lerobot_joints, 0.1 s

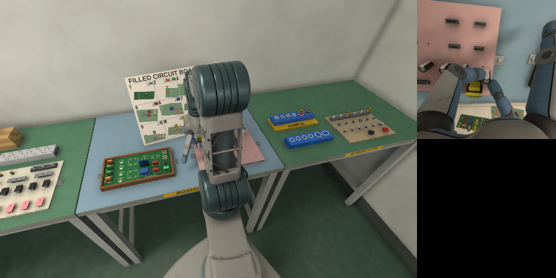R joints 29 -7 5 122 0 53 -49, 494 -198 827, 0 0 -100, 89 46 0, 12, tips 0 -15 158, 114 0 146, 0 16 158, -112 0 147. Torso joints 461. Base. Head -37 45. Camera 5 114 1435, 56 -42 -71, -60 -80 0
{"j1.pos": 29.2, "j2.pos": -7.2, "j3.pos": 5.1, "j4.pos": 121.5, "j5.pos": 0.0, "j6.pos": 53.1, "j7.pos": -49.4, "grip.pos": 7, "thumb_x.pos": 0.0, "thumb_y.pos": -15.2, "thumb_z.pos": 157.6, "index_x.pos": 114.4, "index_y.pos": 0.0, "index_z.pos": 146.2, "middle_x.pos": 0.0, "middle_y.pos": 15.6, "middle_z.pos": 157.7, "ring_x.pos": -112.2, "ring_y.pos": 0.0, "ring_z.pos": 147.2, "t1.pos": 461.2, "forward.pos": 0.0, "left.pos": 0.0, "turn_left.pos": 0.0, "pan.pos": -36.9, "tilt.pos": 45.5}

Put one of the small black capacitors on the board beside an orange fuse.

{"j1.pos": 25.6, "j2.pos": -8.0, "j3.pos": 1.7, "j4.pos": 120.9, "j5.pos": 0.1, "j6.pos": 57.2, "j7.pos": -45.0, "grip.pos": 0, "thumb_x.pos": 0.0, "thumb_y.pos": -10.8, "thumb_z.pos": 155.7, "index_x.pos": 110.4, "index_y.pos": 0.0, "index_z.pos": 149.2, "middle_x.pos": 0.0, "middle_y.pos": 8.3, "middle_z.pos": 155.0, "ring_x.pos": -107.2, "ring_y.pos": 0.0, "ring_z.pos": 150.2, "t1.pos": 461.1, "forward.pos": 0.0, "left.pos": 0.0, "turn_left.pos": 0.0, "pan.pos": -36.8, "tilt.pos": 45.5}
